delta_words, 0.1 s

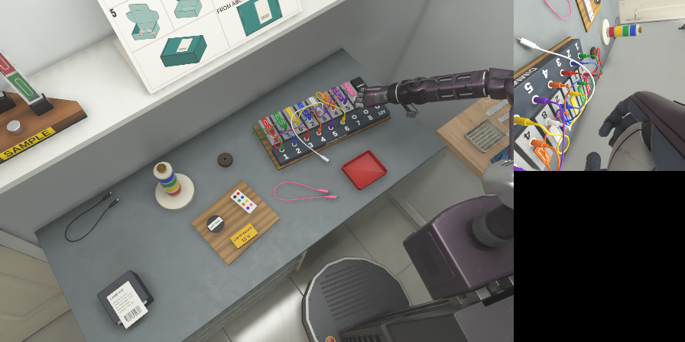R 337 1052 756, -23 73 64, -94 0 -34, 11, tips 14 23 90, 14 56 91, 5 36 62, -9 34 55, -18 32 50. Base. Camera 1261, -2 91 42, 100 2 0

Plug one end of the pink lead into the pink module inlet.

R right 7 down 2 near 39 tipnear 13 ccw 5 tipright 5 open 1t500499500i500500500m500500500r500500500l500500500 B500500500
